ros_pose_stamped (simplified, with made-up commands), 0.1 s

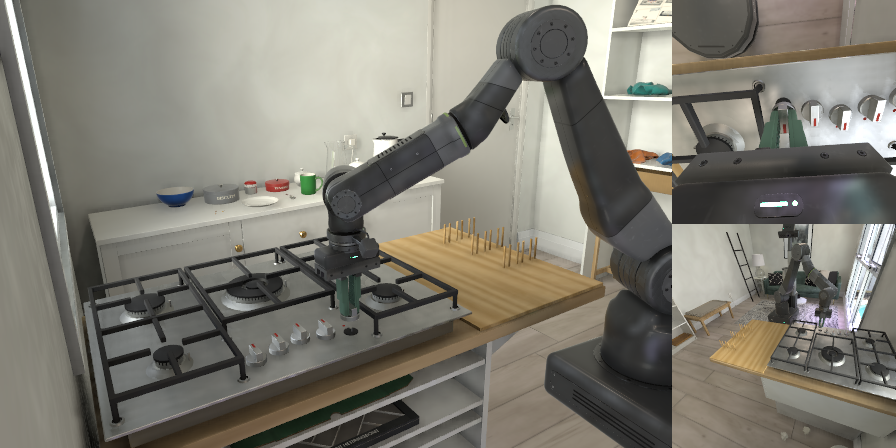R 326 459 99, 0 -1 -100, -9 100 -1, 11. Base. Camera -428 799 519, 88 -37 -30, -40 -92 -4
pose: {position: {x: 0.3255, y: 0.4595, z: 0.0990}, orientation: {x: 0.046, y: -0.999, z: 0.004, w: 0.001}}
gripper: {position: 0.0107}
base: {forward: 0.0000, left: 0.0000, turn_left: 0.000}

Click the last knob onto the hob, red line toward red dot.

pose: {position: {x: 0.3254, y: 0.4595, z: 0.0853}, orientation: {x: 0.049, y: -0.999, z: 0.000, w: 0.003}}
gripper: {position: 0.0000}
